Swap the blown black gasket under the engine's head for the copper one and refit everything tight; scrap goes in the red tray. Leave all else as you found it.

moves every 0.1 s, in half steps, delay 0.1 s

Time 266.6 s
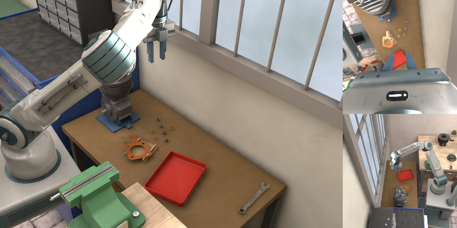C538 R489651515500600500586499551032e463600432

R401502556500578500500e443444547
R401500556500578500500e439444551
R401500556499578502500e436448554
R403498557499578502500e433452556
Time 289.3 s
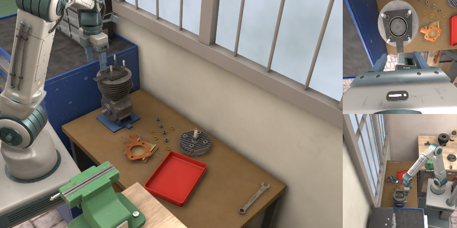C538 R435667534500600500567500426074e427575452

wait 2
R500512500499500502464
R500526500
R500544500
R500554500e525512518
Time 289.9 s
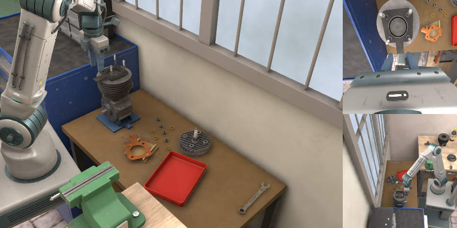C538 R435670534499600500567500426038e428575453

R501550498e525512518
R503540499500502500500e520510514
R500528500e513506511
R498522499e510506508
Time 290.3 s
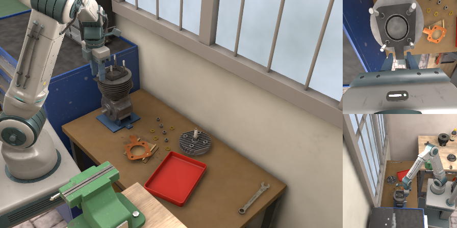C538 R435680533499600500567500426038e433577457

R500512500e505504504
Re502502501
hold
R500498500500500500462
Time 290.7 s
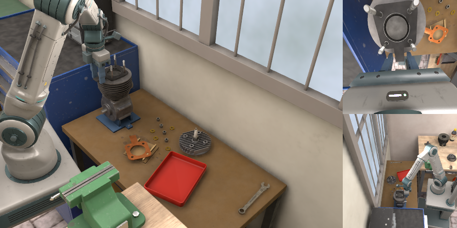C538 R435683533499600500567500426038e434578458

hold
hold
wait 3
R500488500
R500474500
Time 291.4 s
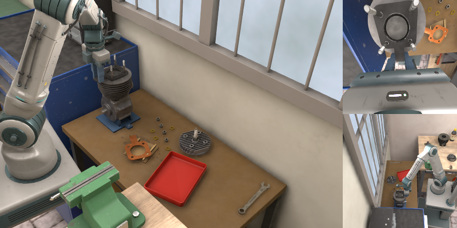C538 R435682533499600500567500426024e435578458

R500464500501500498500
R500462500
R500462500
R500462500
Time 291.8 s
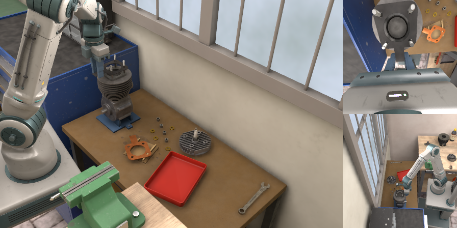C538 R435676533500600500567500426024e431576456

R500462500e490494487
R501460498
R507458492500498500500
R516458481500496500500
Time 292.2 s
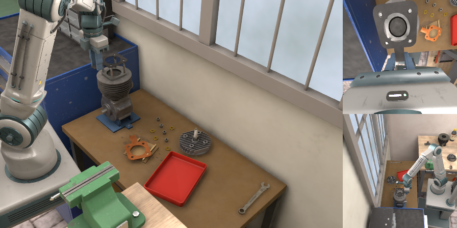C538 R435668533500600500567500426024e427575453

R539470455500494500500
R560484429500494500500e510506431
R573494412500494500500
R574498409500494500500
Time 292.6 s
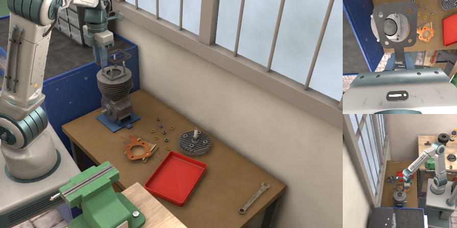C538 R442662525500600500570500428024e426574443

R574500411500494500500
R573500412498494499500
R573500412498494499500
R573500411500492500500
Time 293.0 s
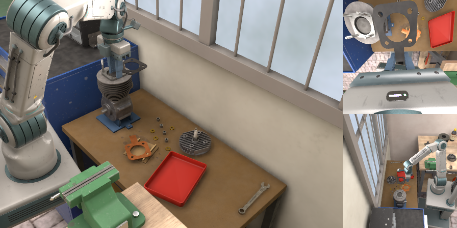C538 R457662507499600500573501431024e431579426

R573500411501492498500
R575500411501494498500
R573504412498494499500
R573510412498494499500e511536444
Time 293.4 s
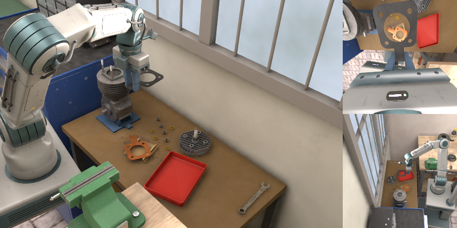C538 R472662488500600501576501435024e433585411

R572520414500492500500
R571530416501492498500
R567544421501492498500
R561556427501492498500e522544459
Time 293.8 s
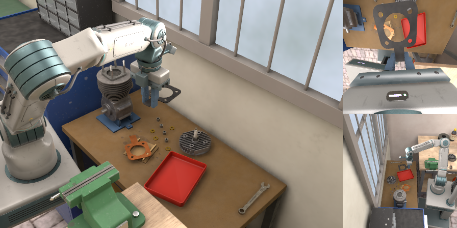C538 R487666470499600500579501439024e436593400

R553572435500490500500e528548461
R548586443498490499500e530550467
R538596457499492497500e532550474
R528602468501492498500e534550479
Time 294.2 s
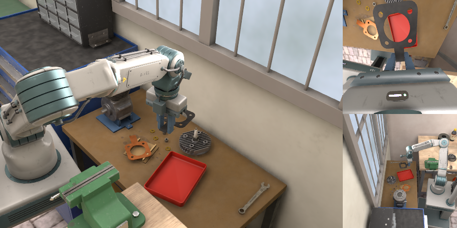C538 R497678457499600500583501444024e441603392

R518608477501492498500e535550481
R511612487501492498500e539552487
R506612496500494500500e542554493
R503610499500494500500e541556494
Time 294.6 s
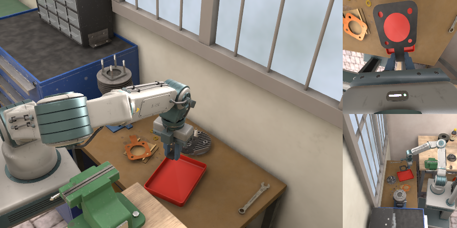C538 R502700451500600500586500449024e449614388

R500596500500494500500e534550496
R498576499501496498500e527540498
R500546500
R500522500
